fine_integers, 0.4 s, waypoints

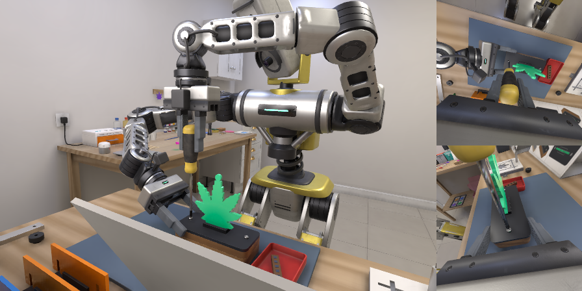R 433 -53 45, -4 87 -50, 100 5 0, 76. L 434 -59 217, -1 1 -100, -6 100 1, 29. Base. Camera 839 275 314, -82 -54 -18, -55 83 3
43330,-5314,4544,-15342,-16178,-8906,7574,43426,-5924,21714,906,-31354,-173,2906,0,0,0

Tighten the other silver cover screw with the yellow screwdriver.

43318,-5309,4561,-15300,-16198,-8899,6552,43420,-5906,21695,14741,-27645,-120,1912,-4,0,1
